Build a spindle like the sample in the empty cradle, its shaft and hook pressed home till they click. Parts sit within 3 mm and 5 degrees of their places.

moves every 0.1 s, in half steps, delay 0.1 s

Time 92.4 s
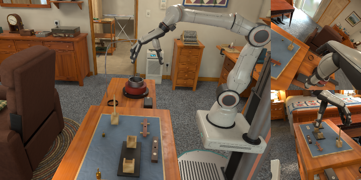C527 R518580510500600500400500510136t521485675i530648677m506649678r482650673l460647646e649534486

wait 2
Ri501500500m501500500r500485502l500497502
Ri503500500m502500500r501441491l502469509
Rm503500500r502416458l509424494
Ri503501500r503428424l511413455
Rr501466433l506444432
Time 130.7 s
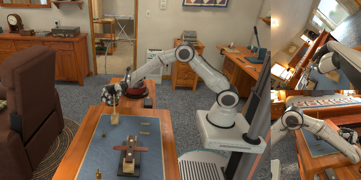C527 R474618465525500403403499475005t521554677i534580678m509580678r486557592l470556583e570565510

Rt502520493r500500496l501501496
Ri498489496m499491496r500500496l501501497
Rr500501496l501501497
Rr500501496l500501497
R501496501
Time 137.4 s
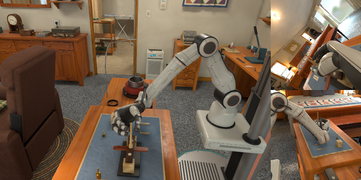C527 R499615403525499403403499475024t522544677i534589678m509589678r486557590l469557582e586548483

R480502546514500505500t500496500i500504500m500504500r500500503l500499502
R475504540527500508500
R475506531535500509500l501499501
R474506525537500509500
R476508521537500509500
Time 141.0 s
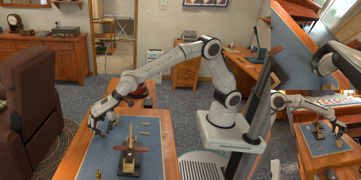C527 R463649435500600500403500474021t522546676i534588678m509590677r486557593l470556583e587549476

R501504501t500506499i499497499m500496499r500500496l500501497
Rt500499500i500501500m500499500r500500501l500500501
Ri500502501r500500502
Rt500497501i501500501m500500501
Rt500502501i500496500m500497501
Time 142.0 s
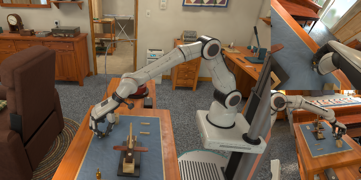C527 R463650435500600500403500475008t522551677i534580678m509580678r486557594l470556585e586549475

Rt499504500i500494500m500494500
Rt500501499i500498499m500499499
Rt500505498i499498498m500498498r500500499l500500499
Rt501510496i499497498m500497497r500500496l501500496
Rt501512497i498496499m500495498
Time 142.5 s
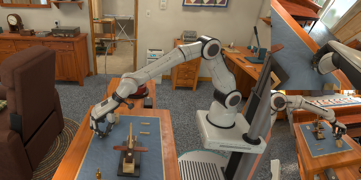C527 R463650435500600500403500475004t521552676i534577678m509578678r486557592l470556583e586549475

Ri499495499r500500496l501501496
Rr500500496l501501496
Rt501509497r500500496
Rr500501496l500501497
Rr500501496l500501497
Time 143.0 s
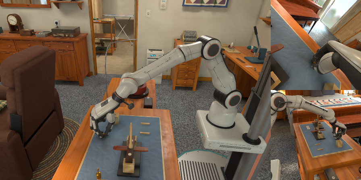C527 R463650435500600500403500475003t522554676i534577678m509578678r486557586l470557578e586549475

R503494503
R504476501r499501496l500501497
R508454497500500503500
R519432485505502507500
R531418474506504511500r500502498l500501498
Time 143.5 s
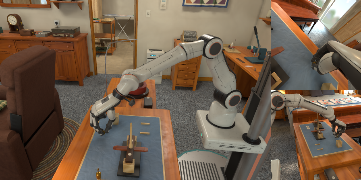C527 R465642433497600501403498475003t522554676i534577678m509578678r486558581l469558574e591546476

R541410467508504512500
R543410464508502512500
R545414462509502514500r499502499
R547414459508504515500
R553418456508504515500
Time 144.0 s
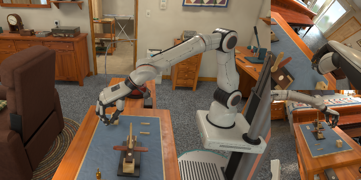C527 R475619424484598508403486478003t522554676i534577678m509578678r486561579l469559572e607539476

R556422453509504516500
R560430451511504518500
R565436446512506519500
R572446441514506520500
R575458438514506523500
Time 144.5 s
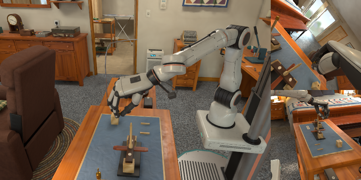C527 R491600410466592519407470481003t522554676i534577678m509578678r485561579l469559572e620536476

R572476438514506523500
R569494441515506522500
R549514458511504515500
R524524479505502507500
R508520497503502500500
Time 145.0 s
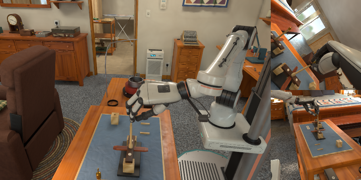C527 R504598398451582529413455482003t522554676i534577678m509578678r485561579l469559572e622536472

hold
R501500501
hold
hold
hold
R500500503t502509497i498494497m499495497
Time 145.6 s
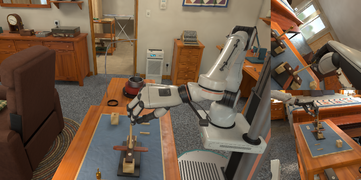C527 R504599398452583530412456482003t522554676i534577678m509578678r485561579l469559572e622536472

hold
hold
R501500501
hold
hold
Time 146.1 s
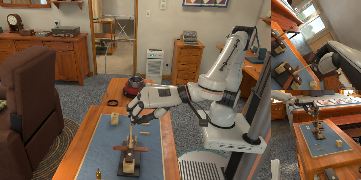C527 R504600398452583530412456482002t523553676i534577677m508577677r485561579l469559572e622536471

R500500503
R496502504499498501500
R495506506
R495508506499498501500
R495508506500498503500t500509498i499495499m500496499
R495504506500498503500
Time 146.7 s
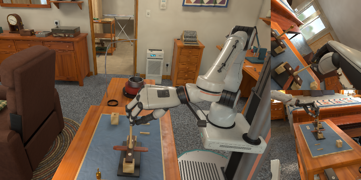C527 R503602399451582529413455481002t523553676i534577677m508577677r485561579l469559572e622536472

R495500506
R493498507
R495498506
R497502506
R500504503t499509497
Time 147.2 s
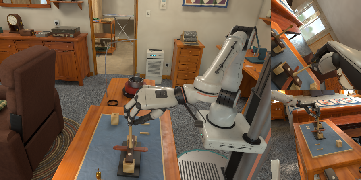C527 R501602400450582528413454480002t523553677i534577678m509577678r485561579l469559572e621536472

R497502506494500489500
R493496507486500477500
R490494508481500470500
R490496508481500467500
R489496509480500466500
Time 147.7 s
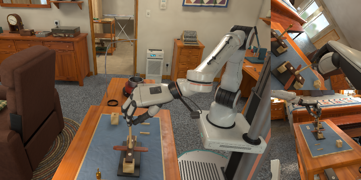C527 R500603400465592520407468484002t522554676i534576678m509577678r485561579l469559572e620536473

R489498509478500467500
R489498509478500467500
R490498508480500469500
R495496506485500478500
hold
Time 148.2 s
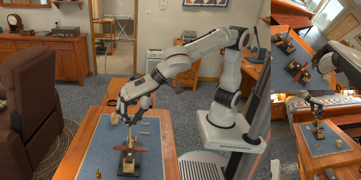C527 R499604401495600502401496487002t522554676i534576678m509577678r485561579l469559572e614537473

R503496503
hold
hold
R500500503499500499500
R500504503m500497498
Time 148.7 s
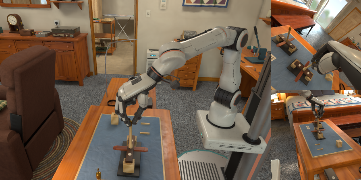C527 R499603401497600501401497487002t521554676i534576678m509577678r485561579l469559572e614537473

R500504503500500497500t500504499i499498499m500498499
Rt500499500i500501500m500501500
hold
Rt500498500i500502500m500502500
Rt500498500i500502500m500502500
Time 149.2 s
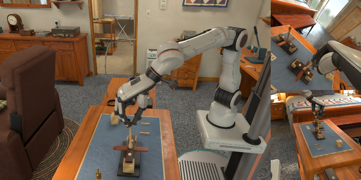C527 R499604401499600500401499487005t521552676i534578678m509578678r485561579l469559572e613537473

Rt500496500i500504500m500504500
Rt500493500i500511500m500510500r500498506l501498505
Ri500509500m500508500r500498505l500498504
Rt500497500i500506500r500497509l501497508
R501496501i499500500r500499506l500499505
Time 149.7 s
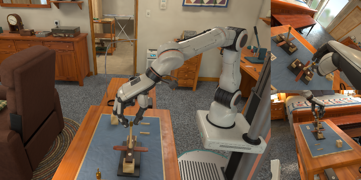C527 R499604401499600500401499487022t521545676i534588678m509588678r486559584l469557576e613538473

R501480501t500495500i500505500m500505500r500500505l501500505
R501460501t500491500i500509500m500509500r500500503l501500502
R503448503r500500503l501500502
R503452503l500500502
R501468501i500501500r500499502l500500502
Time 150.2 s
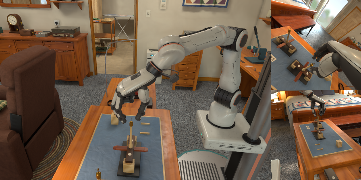C527 R499596401498600500401498487039t521537676i534597678m509597678r486558592l469556582e613537473

Rr500499502
Rl501499501
hold
hold
hold
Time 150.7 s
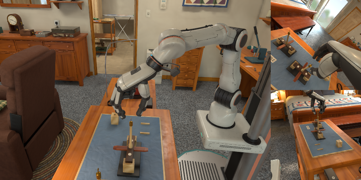C527 R499594401499600500401499487040t521536676i534597678m509597678r486557594l470555584e613538473

Rt517508500i501514501m500505502r500500501
Rt554532490i503545498m500525505r500499519l500499506
Rt571560470i504581480m500574498r496532565l497507536
Rt555580447i502582466m498595481r490604570l483553563
Rt507584437i501560463m497589462r490646521l478607539
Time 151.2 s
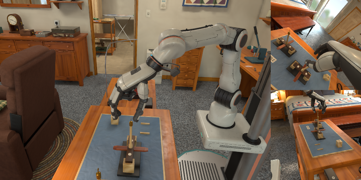C527 R499594401499600500401499487056t586577660i538660670m509648683r484566641l466555608e613538473

Rt484557454i500527477r494609486l478605504
Rt482526480i500510489l484561479
Rt490506498i500503496m500506494r500512490l497517487
Rm500502498r499508492l497509490
R500502500499494499500r499507493
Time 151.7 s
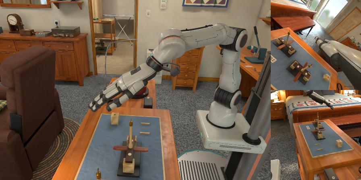C527 R499594401499600500401499487042t581647605i538703638m506718645r475701644l445667628e613538473

R499510499497484497500
R497518495496476496500t501500500
R495522493494470495500
R492524490491466498500
R492526490490466499500t497501500
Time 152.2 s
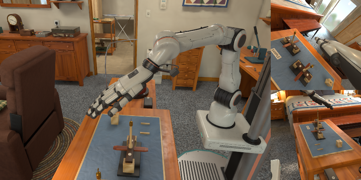C527 R498598399503600498406502467043t581647606i538704637m506718645r475705639l443674621e611538474

R495528490487466502500t496502500
R495530490485466502500t497501500
R495528493485468505500t500500499
R495530493482470508500t501500500
R497530492481472512500
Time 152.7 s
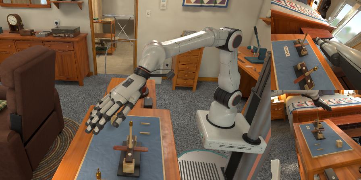C527 R496607395502599488422494438041t578648605i538704637m506718645r475705639l443674621e608539476

R497532492481472515500
R497530492480474517500
R497532495481476518500
R498530493481478521500
R500530494483480522500
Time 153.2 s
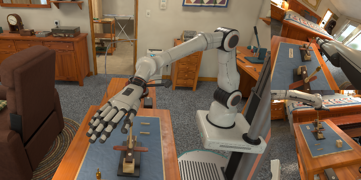C527 R495615390493595471444472422042t579648606i538704637m506718645r475705639l443674621e605539477

R500532494484482524500
R500534494486486522500
R500536497491492516500
R503538500495496509500
R501534501
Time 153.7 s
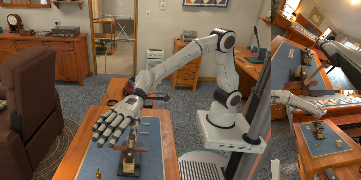C527 R493624388479588458461453420042t579648606i538704637m506718645r475705639l443674621e601541477

R501528501
R501520501
R504526501
R504530501500498500500
R501532501
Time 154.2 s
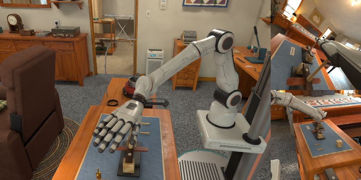C527 R493628388479588458462453420042t579648606i538704637m506718645r475705639l443674621e600541476

hold
hold
hold
R501522499
R501514499
